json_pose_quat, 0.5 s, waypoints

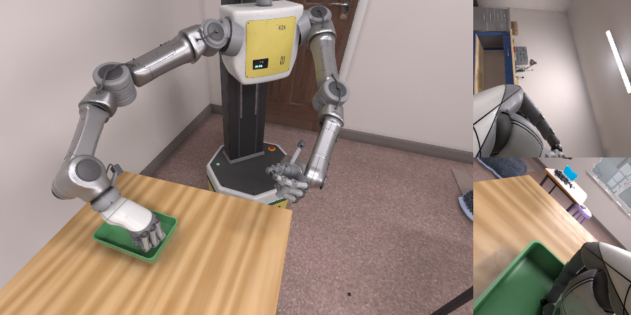R 619 -614 708, 10 -5 -99, 65 76 2, 0, tips 18 41 122, 19 61 124, 7 47 78, -11 44 69. L 700 -312 904, 6 -79 62, -100 -7 0, 0, tips 17 -39 134, 18 -62 135, 7 -49 68, -11 -47 60. Camera 1016 -536 1273, -70 30 -64, 40 92 -1
{"right": {"position": [0.619, -0.614, 0.708], "rotation": [0.056, 0.349, 0.935, -0.008], "gripper": 0.000, "thumb": [0.018, 0.041, 0.122], "index": [0.019, 0.061, 0.124], "middle": [0.007, 0.047, 0.078], "ring": [-0.011, 0.044, 0.069]}, "left": {"position": [0.700, -0.312, 0.904], "rotation": [0.613, 0.321, -0.299, 0.657], "gripper": 0.000, "thumb": [0.017, -0.039, 0.134], "index": [0.018, -0.062, 0.135], "middle": [0.007, -0.049, 0.068], "ring": [-0.011, -0.047, 0.060]}}

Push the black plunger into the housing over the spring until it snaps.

{"right": {"position": [0.619, -0.614, 0.724], "rotation": [0.053, 0.353, 0.934, -0.007], "thumb": [0.018, 0.044, 0.122], "index": [0.019, 0.057, 0.124], "middle": [0.006, 0.047, 0.080], "ring": [-0.011, 0.043, 0.072]}, "left": {"rotation": [0.613, 0.322, -0.299, 0.656], "thumb": [0.017, -0.073, 0.118], "index": [0.024, -0.027, 0.115], "ring": [-0.011, -0.046, 0.060]}}
